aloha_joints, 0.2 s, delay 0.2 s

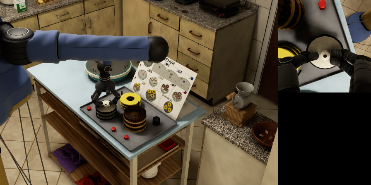R joints 87 58 -117 125 -66 -18 21, 530 -335 71, 0 0 -100, -67 75 0, 31, tips 0 -28 159, 15 26 160, -15 26 160. Torso joints 898. Base. Camera -885 -1337 1393, 71 40 -58, 49 -87 1
[1.514, 1.019, -2.048, 2.174, -1.144, -0.317, 0.366, 0.20, 0.000, -0.028, 0.159, 0.015, 0.026, 0.160, -0.015, 0.026, 0.160, 0.898, 0.000, 0.000, 0.000]

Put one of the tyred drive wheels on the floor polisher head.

[1.513, 1.019, -2.048, 2.175, -1.144, -0.319, 0.366, 0.12, 0.000, -0.023, 0.159, 0.015, 0.019, 0.160, -0.015, 0.019, 0.160, 0.898, 0.000, 0.000, 0.000]
